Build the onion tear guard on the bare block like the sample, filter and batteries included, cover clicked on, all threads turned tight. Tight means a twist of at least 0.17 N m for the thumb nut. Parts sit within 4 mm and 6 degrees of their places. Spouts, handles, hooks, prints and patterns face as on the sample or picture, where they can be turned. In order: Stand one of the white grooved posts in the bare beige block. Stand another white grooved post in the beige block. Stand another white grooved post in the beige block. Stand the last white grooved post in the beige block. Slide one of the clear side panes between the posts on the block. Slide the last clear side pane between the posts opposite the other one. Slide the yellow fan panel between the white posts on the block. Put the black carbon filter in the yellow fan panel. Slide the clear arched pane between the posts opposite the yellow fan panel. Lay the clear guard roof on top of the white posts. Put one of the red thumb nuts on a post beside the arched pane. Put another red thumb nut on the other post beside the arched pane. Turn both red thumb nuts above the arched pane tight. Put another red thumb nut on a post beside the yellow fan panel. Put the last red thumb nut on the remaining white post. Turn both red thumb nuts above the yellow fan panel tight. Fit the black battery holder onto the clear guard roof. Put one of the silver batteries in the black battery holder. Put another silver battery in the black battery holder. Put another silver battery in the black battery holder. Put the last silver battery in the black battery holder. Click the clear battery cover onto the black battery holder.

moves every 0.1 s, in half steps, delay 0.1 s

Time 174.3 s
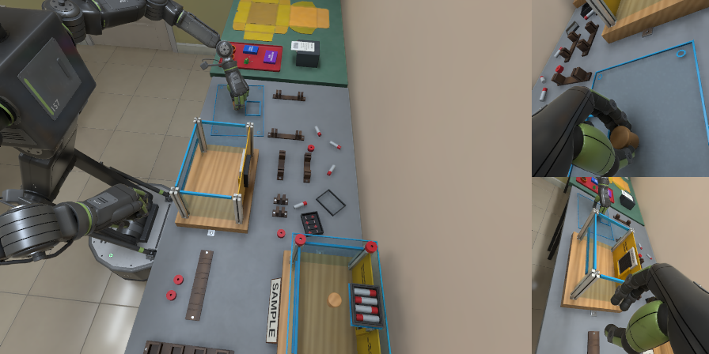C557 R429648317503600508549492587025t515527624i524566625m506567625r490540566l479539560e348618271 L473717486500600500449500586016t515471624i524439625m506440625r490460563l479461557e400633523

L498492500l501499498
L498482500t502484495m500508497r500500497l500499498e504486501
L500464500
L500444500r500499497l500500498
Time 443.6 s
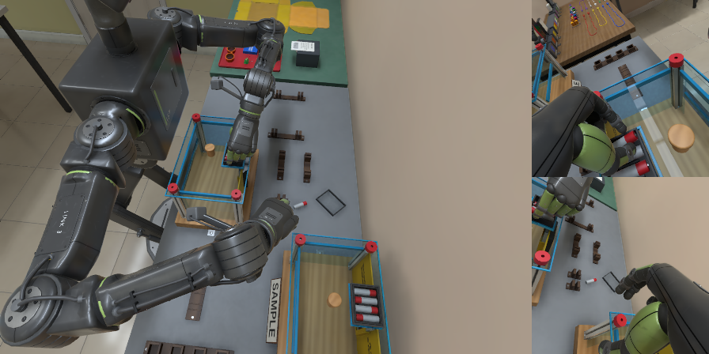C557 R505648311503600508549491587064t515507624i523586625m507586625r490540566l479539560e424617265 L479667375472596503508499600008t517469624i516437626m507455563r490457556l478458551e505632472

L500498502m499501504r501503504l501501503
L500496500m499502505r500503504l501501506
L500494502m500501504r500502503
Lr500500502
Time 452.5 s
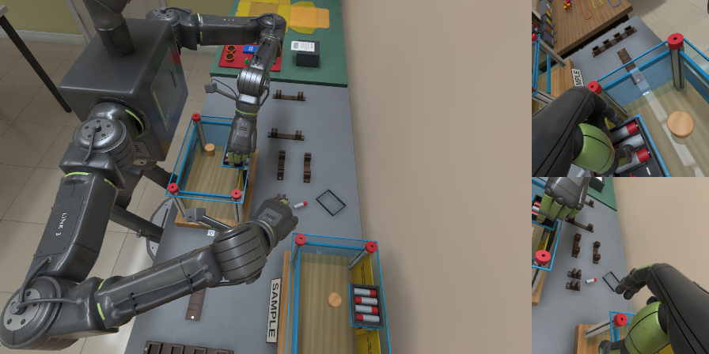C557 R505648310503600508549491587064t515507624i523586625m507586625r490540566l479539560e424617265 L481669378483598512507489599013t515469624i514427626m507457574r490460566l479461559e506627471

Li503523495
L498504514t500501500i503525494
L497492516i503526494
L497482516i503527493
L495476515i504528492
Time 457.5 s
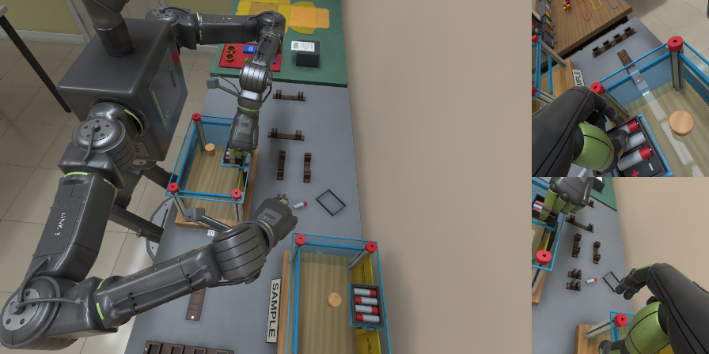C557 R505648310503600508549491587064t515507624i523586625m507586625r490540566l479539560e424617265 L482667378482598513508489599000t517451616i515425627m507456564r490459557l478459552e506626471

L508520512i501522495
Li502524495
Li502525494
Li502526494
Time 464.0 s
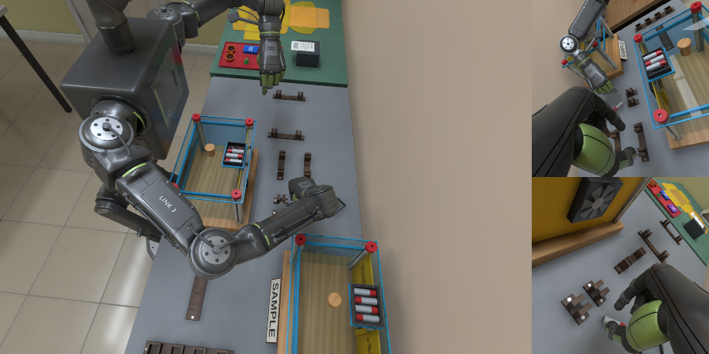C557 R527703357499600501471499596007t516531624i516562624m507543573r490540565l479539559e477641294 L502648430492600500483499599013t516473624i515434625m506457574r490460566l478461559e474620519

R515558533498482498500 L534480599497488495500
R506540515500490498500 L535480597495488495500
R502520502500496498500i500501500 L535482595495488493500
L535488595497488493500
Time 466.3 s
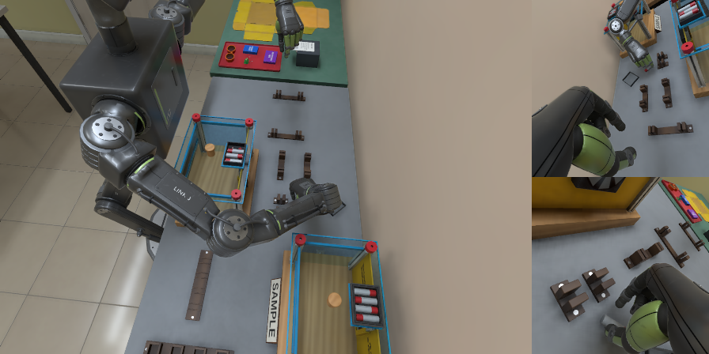C557 R531717365500600500458500591013t515527625i515567625m507543574r490540566l478539560e484648307 L519646475503600491465509593013t516473624i515434625m506457574r490460566l478461559e446618531

R498508498
R498510500
R498510500
R498510498
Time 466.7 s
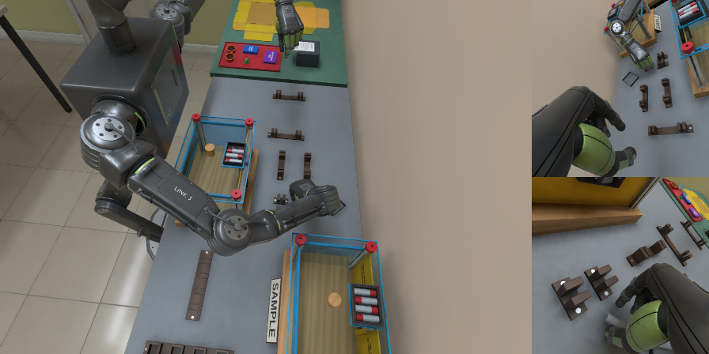C557 R531719365500600500458500591014t515527625i515567625m507543574r490540566l478539560e484649308 L519646475503600491465509593013t516473624i515434625m506457574r490460566l478461559e446618531

R498510498
R498510498
R498510500
R496498497
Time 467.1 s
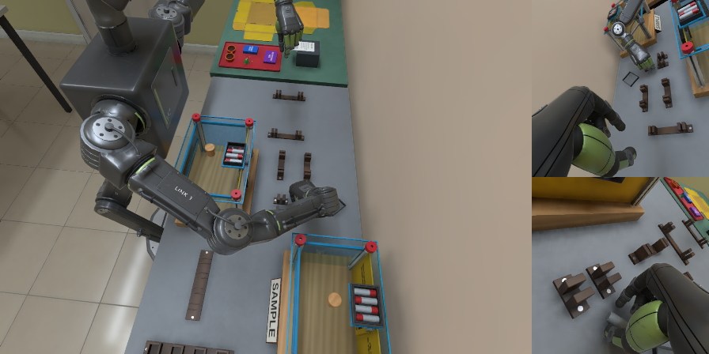C557 R531721365500600500458500591013t515527625i515567625m507543574r490540566l478539560e484650309 L519646475503600491465509593013t516473624i515434625m506457574r490460566l478461559e446618531

R496498497
hold
R498498500
hold
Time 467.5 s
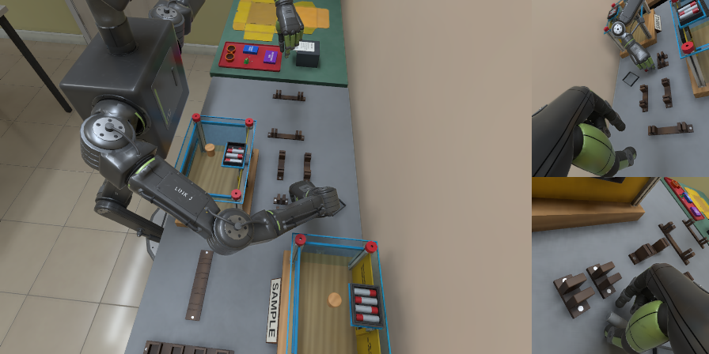C557 R531721365500600499458501591014t515526625i515567625m507543574r490540566l478539560e484650309 L519646475503600491465509593013t516473624i515434625m506457574r490460566l478461559e446618531

hold
Rt500506499i500496500
hold
Rt500506500i500496500
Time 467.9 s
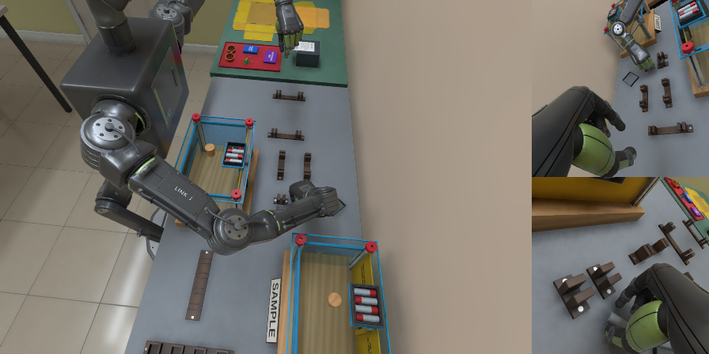C557 R531721365500600499458500591010t515529624i515565625m507543574r490540566l478539560e484650309 L519646475503600491465509593013t516473624i515434625m506457574r490460566l478461559e446618531

Ri500496500
Rt500503500i500496500
Rt500504500i500495500
Rt500505500i501495500
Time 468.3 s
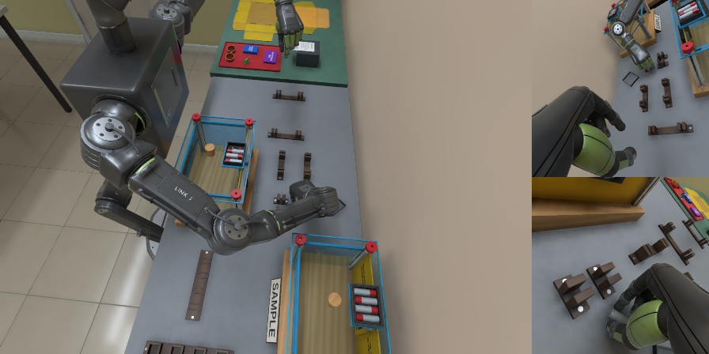C557 R531721365500600500458500591004t515533624i516561625m507543574r490540566l478539560e484650309 L519646475503600491465509593013t516473624i515434626m506457574r490460566l478461559e446618531

Rt500502499i500498499
Rt500506497i501493497m500500499r500500499l501500499
Rt501511496i502489496m500500497r500500497l501500497
Rt501513496i502489496
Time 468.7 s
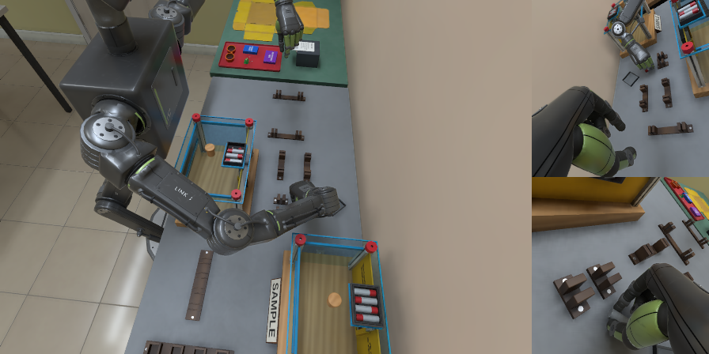C557 R531721365500600500458500591002t515534624i516559625m507543574r490540565l479539559e484650309 L519646475503600491465509593013t516473624i515434625m506457574r490460566l478461559e446618531

Rm500500497r500500497l501500497
Rm500500497r500500497l501500497
Rm500500497
Rm500500497r500500497l500500498
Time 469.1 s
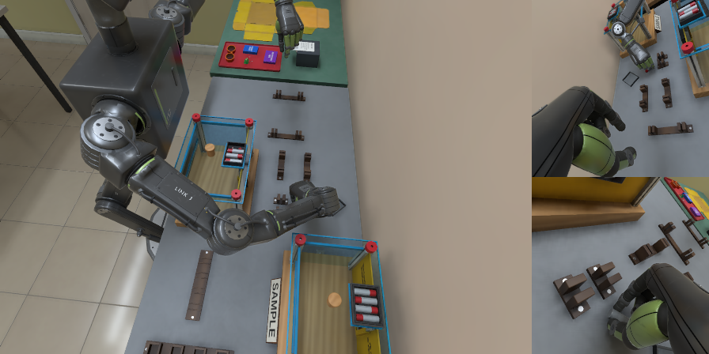C557 R531721365500600500458500591001t515535624i516558625m507544570r490540561l479539555e484650309 L519646475503600491465509593013t516473624i515434625m506457574r490460566l478461559e446618531

hold
Rt502512496m500500497r500501497l500500498
R496498497
Rm500500497l500501498
hold
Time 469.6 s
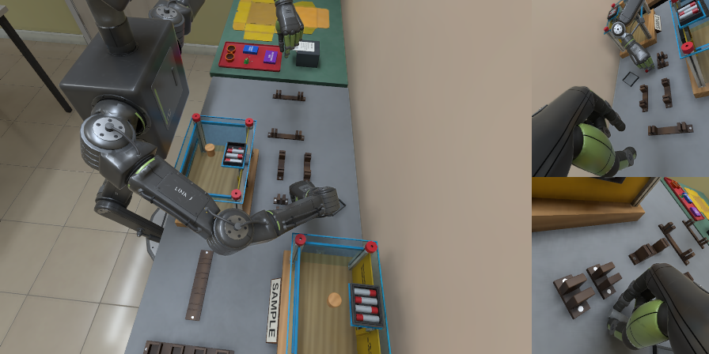C557 R531721365500600500458500591001t515535624i516558625m507544566r490540558l479539553e483650309 L519646475503600491465509593013t516473624i515434625m506457574r490460566l478461559e446618531

R498498498m500501498r499501499l500501499
hold
R498494498
R498474498r500501499l500501499
R498450498500502502500
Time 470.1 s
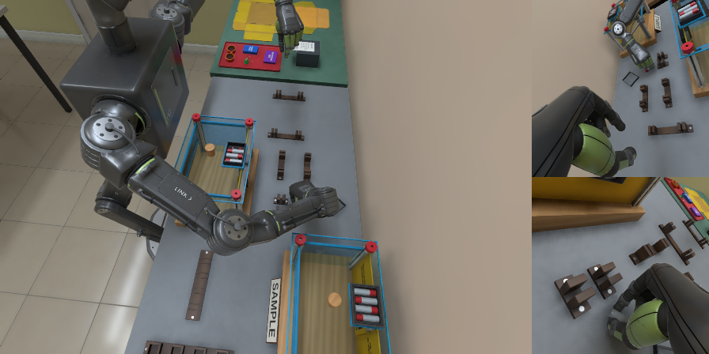C557 R531721365500600500458500591002t515535624i516559625m507545563r490541557l478541551e483650309 L519646475503600491465509593013t516473624i515434625m506457574r490460566l478461559e446618531

R498424500499508504500
R496404501499512508500
R489394504499514508500e503450472
R478396509498516510500e499450471
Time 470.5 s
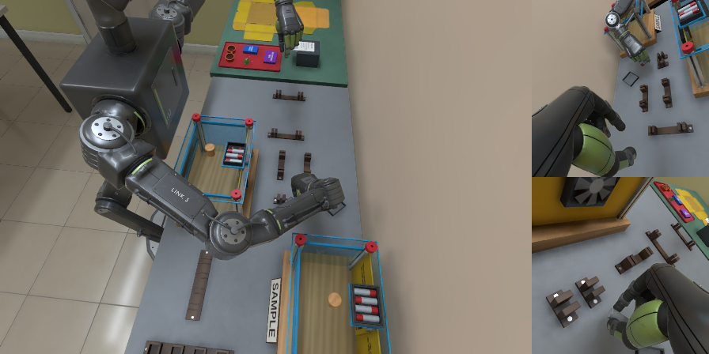C557 R531707365497600499462500593002t515535624i516559625m507545563r490542556l478542551e483644304 L519646475503600491465509593013t516473624i515434625m506457574r490460566l478461559e446618531

R465402514498518512500e493456470
R454408521500518512500e490464472
R441416527500518512500e488464472
R430426531498518512500e486470473
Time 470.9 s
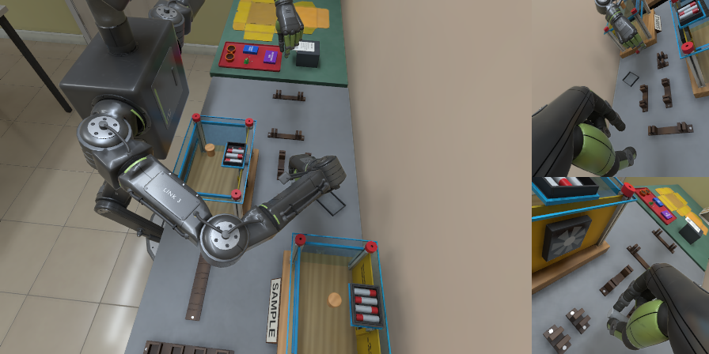C557 R526688367490600498473499596002t515535624i516559625m507545563r490542556l478542551e482634297 L519646475503600491465509593013t516473624i515434625m506457574r490460566l478461559e446618531

R423438534498518510500e484478475
R419448537498518510500e485482479
R415452538500516512500e489476482
R413456538500516512500e492476487
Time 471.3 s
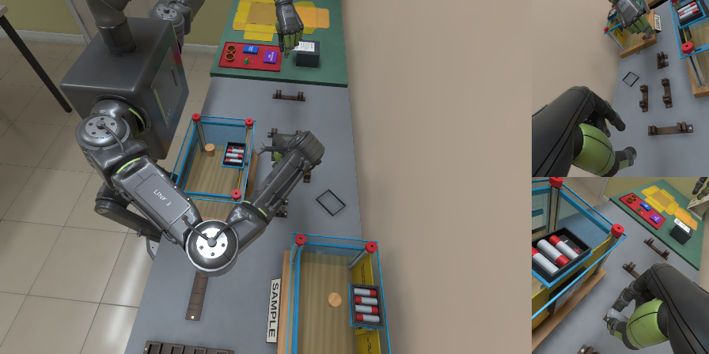C557 R508672376482598498488499599002t515535624i516559625m507545563r490542556l478542551e479629292 L519646475503600491465509593013t516473624i515434625m506457574r490460566l478461559e446618531

R413460538498518512500
R412460540498518510500
R417470537500516510500
R426482532500514510500
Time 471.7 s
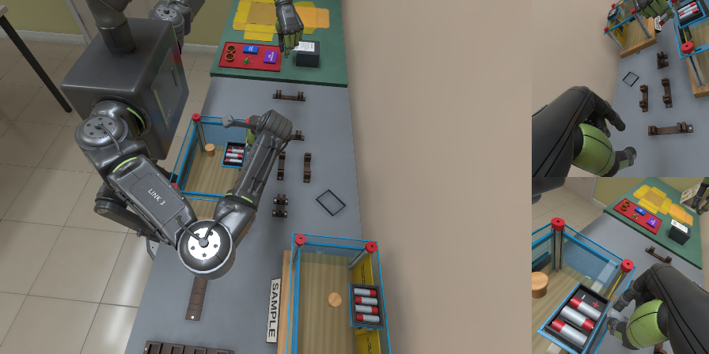C557 R492665383476597499499500600002t515535624i516559625m507545563r490542556l478542551e478623290 L519646475503600491465509593013t516473624i515434625m506457574r490460566l478461559e446618531

R448498522501510508500
R470510511499506504500
R487510504
hold
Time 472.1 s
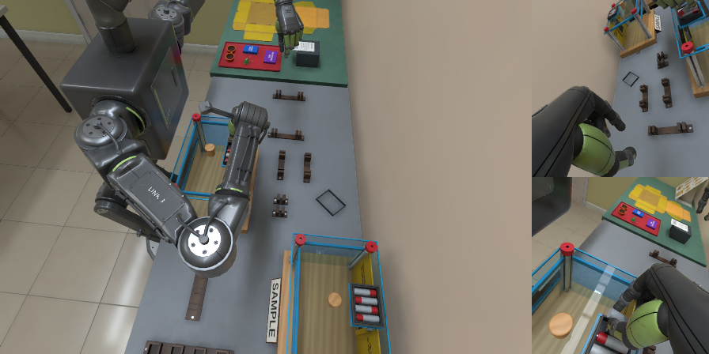C557 R478663390470595501508501600002t515535624i516559625m507545563r490542556l478542551e478623290 L519646475503600491465509593013t516473624i515434626m506457574r490460566l478461559e446618531

R498498498502500500500
hold
hold
R497508493500502502500
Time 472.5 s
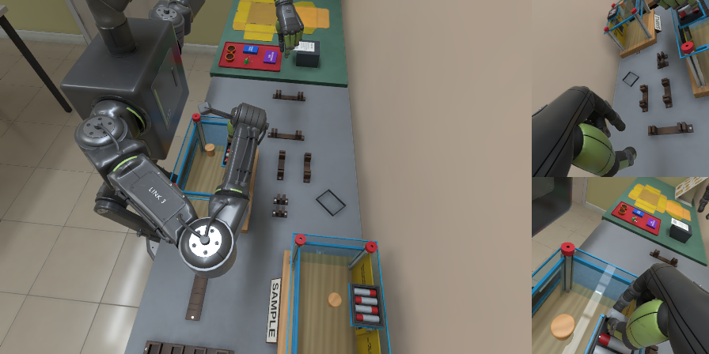C557 R478663390470595502509501600002t515535624i516559625m507545563r490542556l478542551e478623290 L519646475503600491465509593013t516473624i515434625m506457574r490460566l478461559e446618531

R498518489
R500522490
R501518494
R505512497500502500500
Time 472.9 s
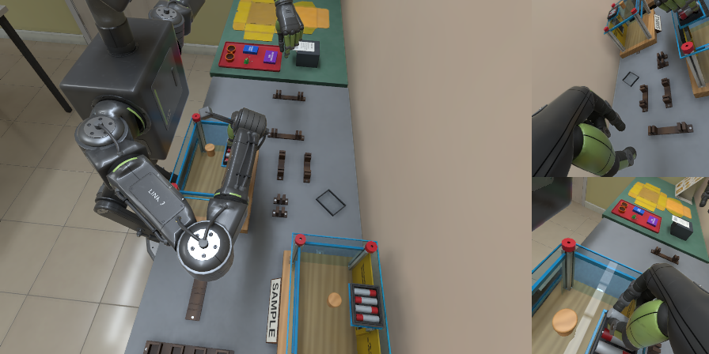C557 R478666389469595502509501600002t515535624i516559625m507545563r490542556l478542551e477625289 L519646475503600491465509593013t516473624i515434625m506457574r490460566l478461559e446618531

R506506499
R504502499
hold
hold
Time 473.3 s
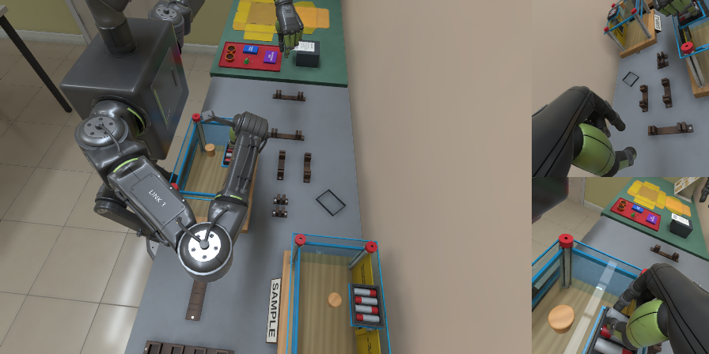C557 R479668389468595502510501599002t516535624i516558625m507545563r490542556l478542551e477626289 L519646475503600491465509593013t516473624i515434625m506457574r490460566l478461559e446618531

Rt501509497i501492497r500501500
Rt500503499i500497499
R503498496t500499500i500501500r500499500
Rt500497500i500503500r500499500e502488502
hold
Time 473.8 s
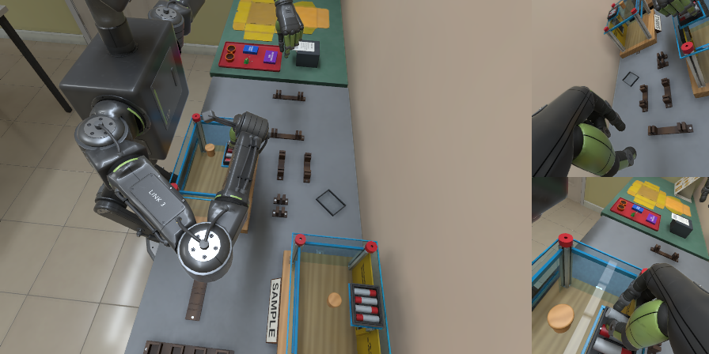C557 R479668389469595502510501599004t517534624i516560625m507545563r490542556l478542551e477626289 L519646475503600491465509593013t516473624i515434626m506457574r490460566l478461559e446618531

Rm500500502r500500501l500499501
Rt499498500i499502500m500499505r500498503l500499503
Rm500500504r500499506
Rm500501503
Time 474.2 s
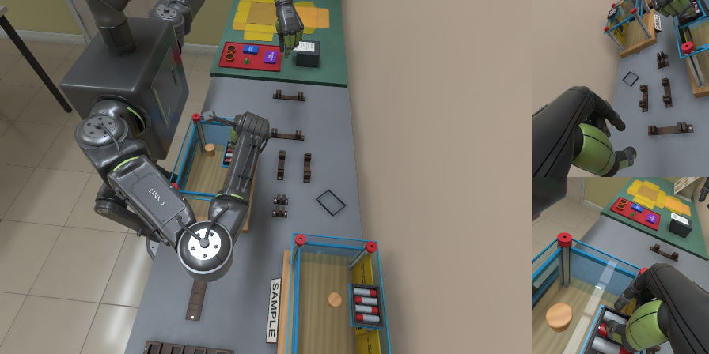C557 R479668388469595502510501599006t516532624i516562625m507544565r490541557l478541552e477625289 L519646475503600491465509593013t516473624i515434625m506457574r490460566l478461559e446618531

R498496498m500500502l501500502
hold
R498496498m499499503r500500502
Rm499499503l500500502
Rm500499503r500500502
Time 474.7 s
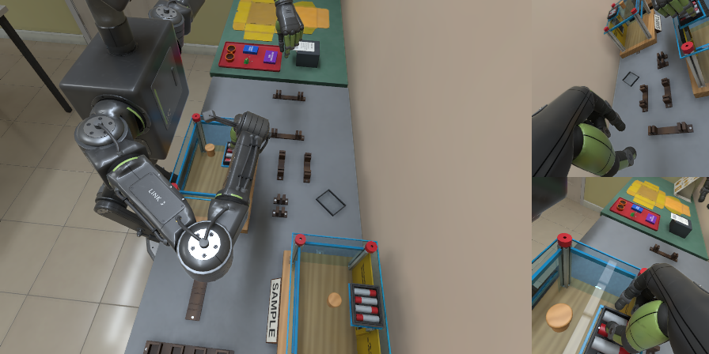C557 R479668388469595502510501599008t516530624i515563625m506543570r490541563l479540555e477625289 L519646475503600491465509593013t516473624i515434625m506457574r490460566l478461559e446618531

Rm500500502r500500502
R498496500m500500502l500500502
R498490500m500501502
R498486498498500500500r500500501
R499488496494500497500
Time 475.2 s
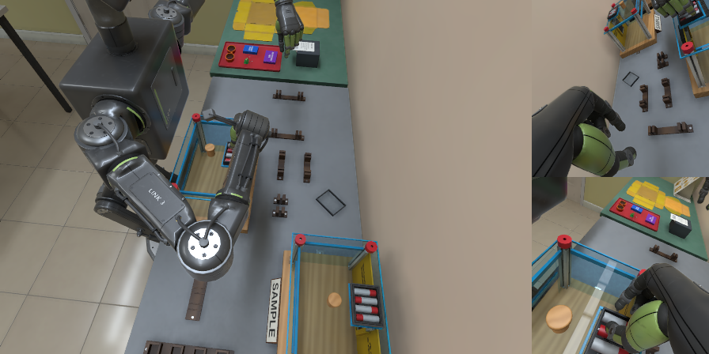C557 R479667389469595502510501599008t516530624i515563625m506543574r490541565l478540558e477624289 L519646475503600491465509593013t516473624i515434625m506457574r490460566l478461559e446618531

R499492492489498494500l500499501
R500496490484498489500
R500496488480498487500l501499501
R500496490480498488500
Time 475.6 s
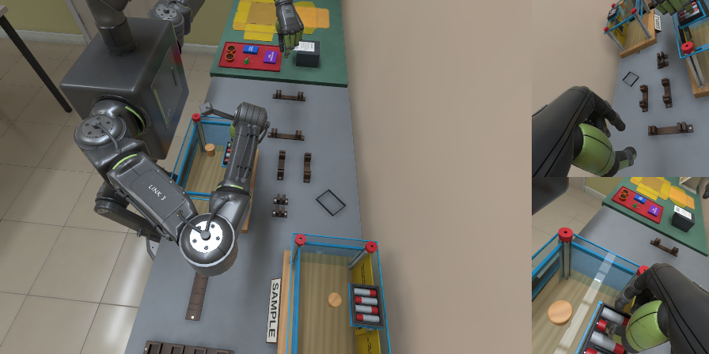C557 R480666387474596493510510599008t516530624i515563625m507544574r490541566l478539559e479620291 L519646475503600491465509593013t516473624i515434625m506457574r490460566l478461559e446618531

R500498490483500491500
R499504494489500494500
R499508496
R496512497
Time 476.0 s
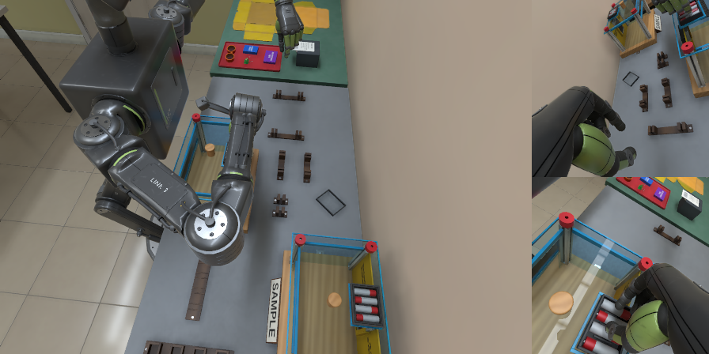C557 R481666385480596483510520597008t516530624i515563625m507544574r490541566l479539559e481616294 L519646475503600491465509593013t516473624i515434626m506457574r490460566l478461559e446618531

R496516497
R498516498
R498516498i499502501
R497516495498500500500i499504502
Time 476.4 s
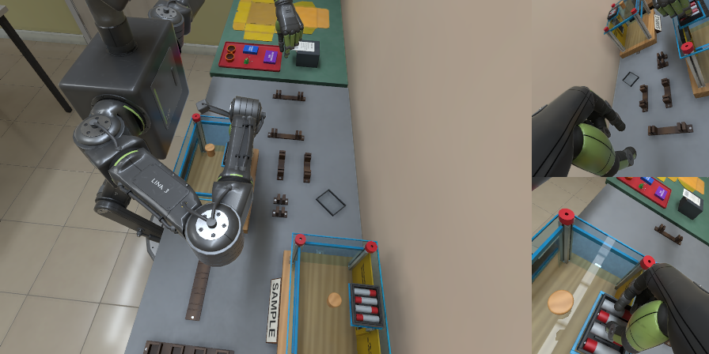C557 R481668385480596483510519598006t516530624i516560624m507544574r490541566l479539559e482617294 L519646475503600491465509593013t516473624i515434625m506457574r490460566l478461559e446618531

hold
Ri498508503
Ri498510503
R498512489i498511503
R497500491i498512503
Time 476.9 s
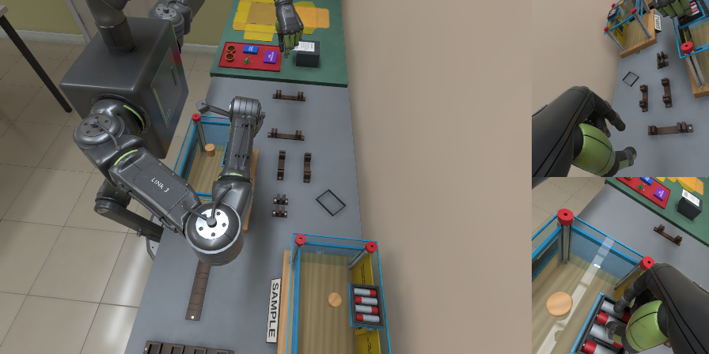C557 R481668386481597483510519598005t516530624i516558624m507544574r490541566l479539559e482617294 L519646475503600491465509593013t516473624i515434625m506457574r490460566l478461559e446618531

R497488493i498512503
R499480496i498511502
R498478498i500501500
R496484499i501495499
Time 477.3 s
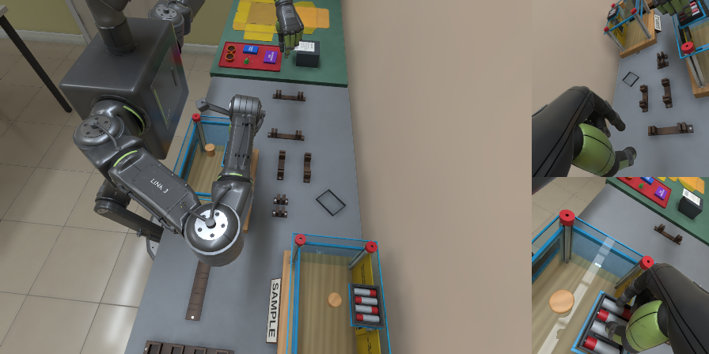C557 R481667385480596482510520597011t516530624i514569627m507544574r490541566l479539559e482616294 L519646475503600491465509593013t516473624i515434626m506457574r490460566l478461559e446618531

hold
Ri500496499
Ri500498499
hold
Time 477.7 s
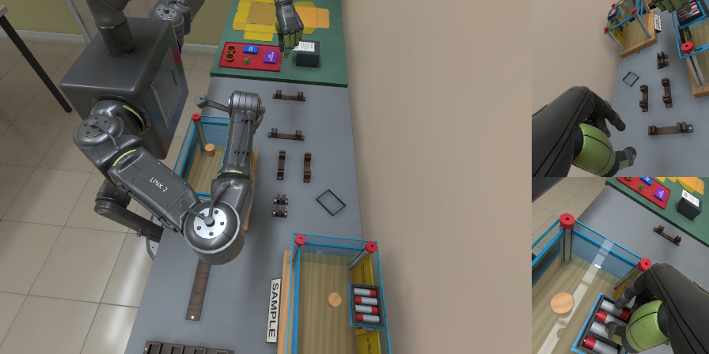C557 R481664385480596482510521597009t516530624i515565626m507544574r490541566l479539559e482615294 L519646475503600491465509593013t516473624i515434625m506457574r490460566l478461559e446618531

Rt499495501i500506501m499500504
Rt499483503i499520503m499501520
Rt499469501i505532501m497528544
Rt500465498i505531498m498552544
Rt501474496i506521496m501553526
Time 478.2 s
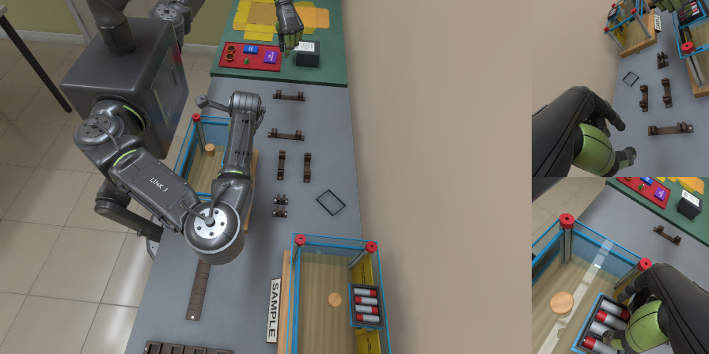C557 R481664385480596482510521597037t514513627i516584628m505547599r490541566l479539559e482615294 L519646475503600491465509593013t516473624i515434626m506457574r490460566l478461559e446618531

Ri505510497m503537506
Rm502517500
hold
hold
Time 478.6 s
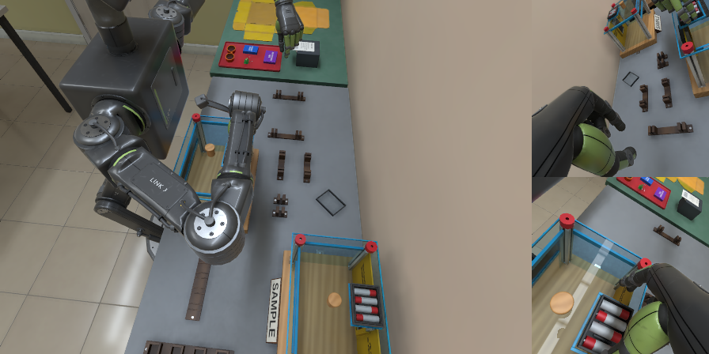C557 R481664385480596482510521597096t515488623i523602626m506604625r490541566l479539559e482615294 L519646475503600491465509593013t516473624i515434625m506457574r490460566l478461559e446618531

B498500500
B489500499
B475499498
B465499498
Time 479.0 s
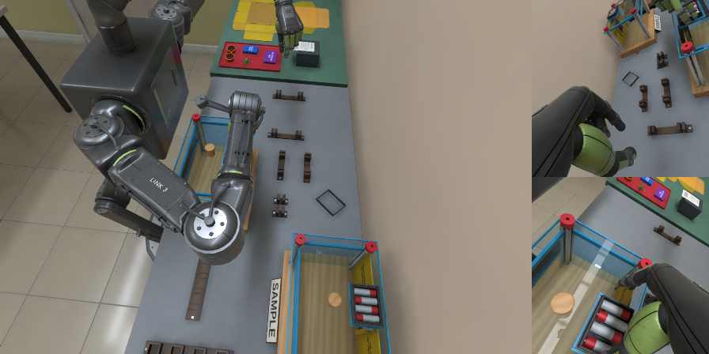C557 R480664385480596482510521597096t515488623i523601626m506606625r490541566l479539559e480615294 L519646475503600491465509593013t516473624i515434625m506457574r490460566l478461559e444618531

B465499498
B476499498
hold
hold
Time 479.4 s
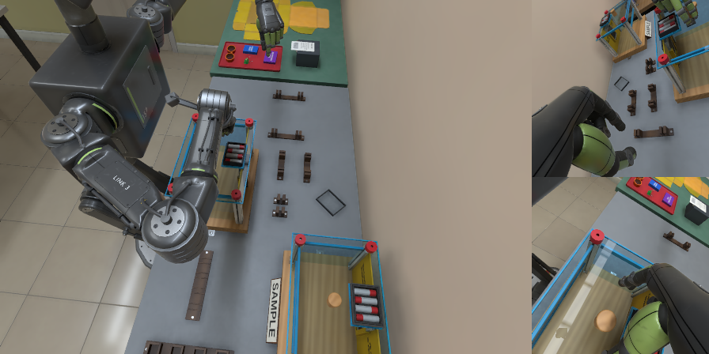C557 R463664385481597482511520597096t515488623i523601626m506606625r490541566l479539559e466615295 L502645475504600491466510594013t516473624i515434625m506457574r490460566l478461559e431618532

hold
hold
hold
hold
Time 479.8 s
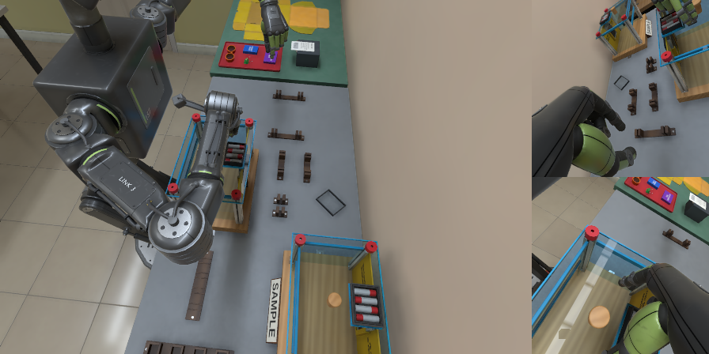C557 R468665385479596482511521597096t515488623i523601626m506606625r490541566l479539559e466615295 L507647475502600491466509594013t516473624i515434625m506457574r490460566l478461559e433618532

hold
hold
hold
hold
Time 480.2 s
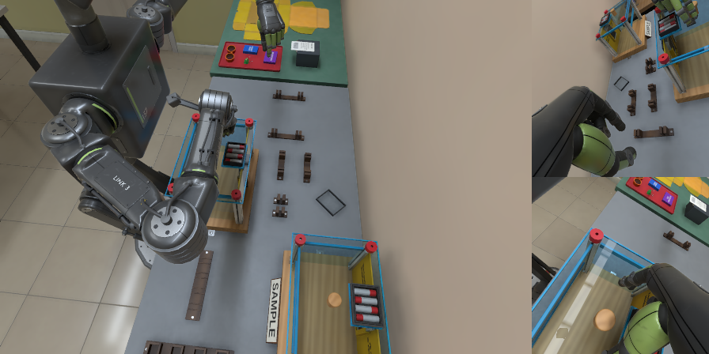C557 R465664385480596482511520597096t515488623i523601626m506606625r490541566l479539559e466615294 L504646475503600491466509594013t516473624i515434625m506457574r490460566l478461559e432618532

hold
R498498498t500504501i501502499m500499500
R517496495500504498500t500508502m500498500
R544498491501508496500t500512503i500499500m500496501r500500498l500500499 L496496497
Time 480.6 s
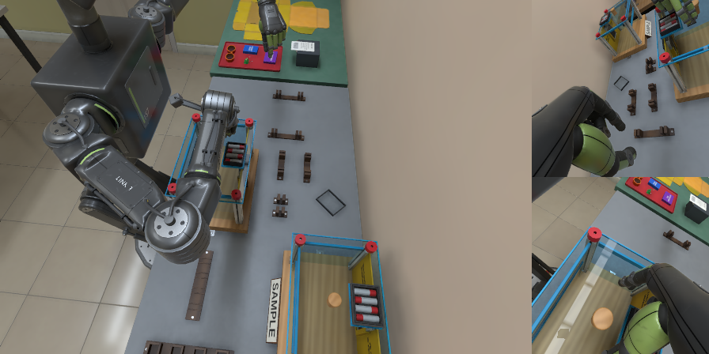C557 R466664385480596482511521597096t516488623i523601626m506606625r490541566l479539559e466615295 L505646475503600491466509594013t516473624i515434625m506457574r490460566l478461559e432618532

R573498485501512494500t499503501i500503499m500499500r500499500l500500501
R594500480499514492500t499498500i500503499m500497500l500500501
R602498480499516492500r500500501
R602498482502516490500e507496509
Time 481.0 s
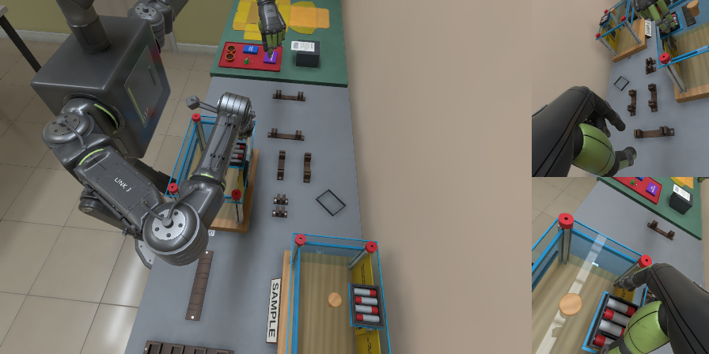C557 R478664383482597483518520596090t515496625i523598627m506603626r490540566l479539559e466616294 L505646475503600491466509594013t516473624i515434625m506457574r490460566l478461559e432618532

R602498482502516490500t500499500
R602498482500516490500
R602498480500516490500
R602498480500516490500
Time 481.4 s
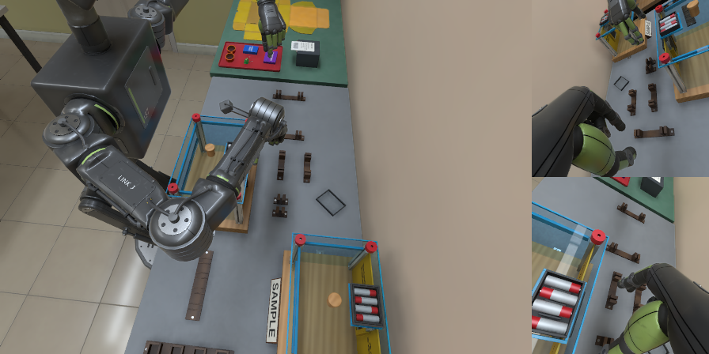C557 R503664379486598486532518593092t515492624i523598627m506601625r490540566l479539560e468616297 L505646475503600491466509594013t516473624i515434625m506457574r490460566l478461559e432618532

R602498480502516490500e522500530
R602498482502516490500e525496536
R604498482500516490500e524496540
R602502482500516490500
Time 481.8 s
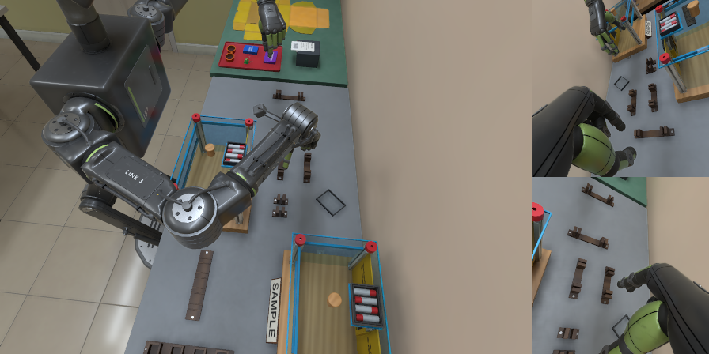C557 R526664375491599487544515589092t515492624i523598627m506601625r490540566l479539560e472616303 L505646475503600491466509594013t516473624i515434625m506457574r490460566l478461559e432617532

R600508481500518490500
R598520481500520488500
R590544484500520488500
R575564486502520488500
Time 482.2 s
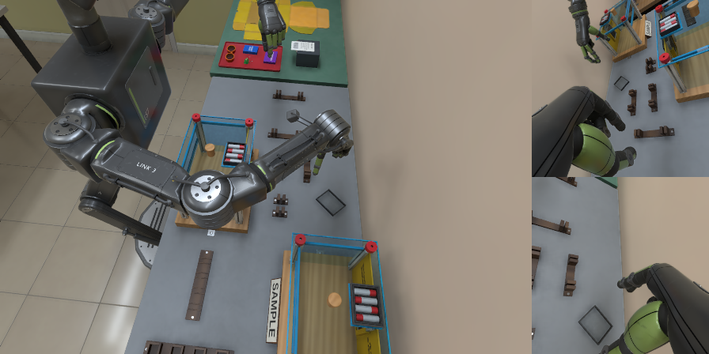C557 R549667372496599488556513582092t515492624i523598627m506601625r490540566l479539560e477618313 L505646475503600491466509594013t516473624i515434625m506457574r490460566l478461559e432618532

R554582488500520488500e509536534
R535594493500520488500
R517602497500518488500
R504606499500516490500
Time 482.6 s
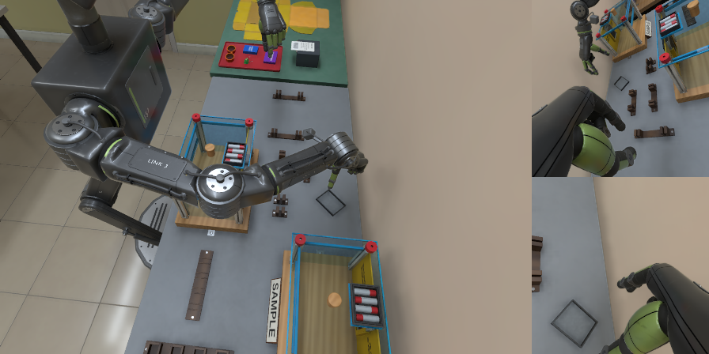C557 R562683369502599488568508573092t515492624i523598627m506601625r490540566l479539560e480626321 L505646475503600491466509594013t516473624i515434625m506457574r490460566l478461559e432618532

R498600500502512490500
R496590501501512492500
R496566499501510494500
R496542499501506496500
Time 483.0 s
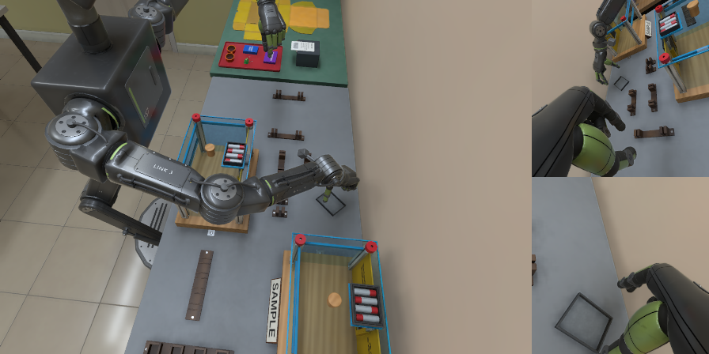C557 R563703369506599488575503567092t515492624i523598627m506601625r490540566l479539560e478638323 L505646475503600491466509594013t516473624i515434625m506457574r490460566l478461559e432618532

R496518499
hold
hold
hold
hold
